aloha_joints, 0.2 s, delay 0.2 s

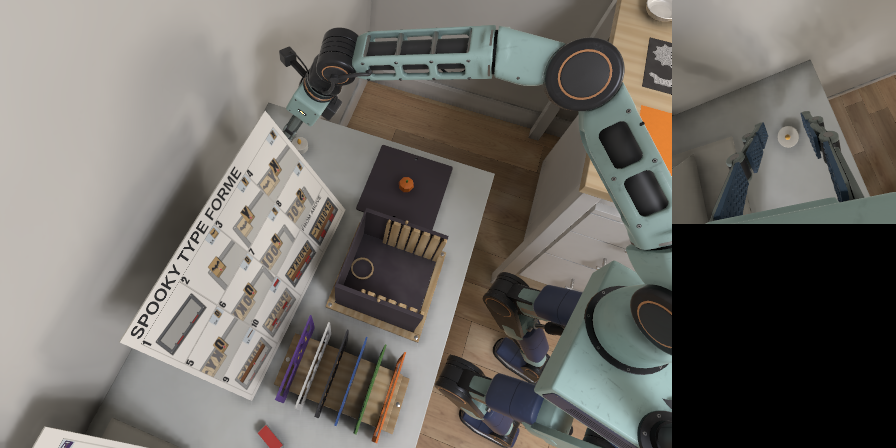R joints 30 62 55 66 124 -51 18, 770 -19 73, 40 5 -91, 13 -99 0, 54. Torso joints 253. Base. Camera 343 408 892, 24 -32 -91, -82 -58 -1
[0.516, 1.082, 0.968, 1.150, 2.160, -0.897, 0.312, 0.39, 0.253, 0.000, 0.000, 0.000]

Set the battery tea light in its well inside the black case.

[0.520, 1.082, 0.910, 1.249, 2.116, -0.816, 0.439, 0.39, 0.253, 0.000, 0.000, 0.000]
